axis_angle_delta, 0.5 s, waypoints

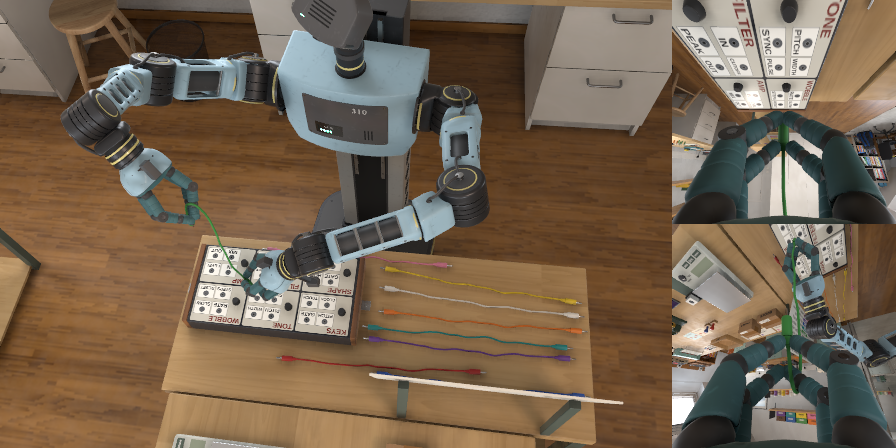R 539 -159 472, 24 61 -75, -92 38 1, 2, tips 19 -5 131, 19 13 131, -19 5 130, -19 -6 130. L 521 -105 170, 9 -66 -74, 99 13 0, 0, tips 19 5 131, 19 -7 132, -19 -11 130, -19 9 130. Base. Camera 965 296 1383, -45 -19 -87, -26 96 -8

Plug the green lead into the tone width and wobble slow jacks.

right position: 0.0 0.0 0.0; gripper: 0.0; thumb: 0.0 0.9 -0.4; index: 0.0 -1.4 -0.6; middle: 0.0 -1.1 -0.6; ring: 0.0 1.1 -0.6
left position: 0.0 0.0 0.0; gripper: 3.6; thumb: 0.0 2.1 0.0; index: 0.0 -1.9 -0.1; middle: 0.0 -1.6 0.1; ring: 0.0 1.7 0.2
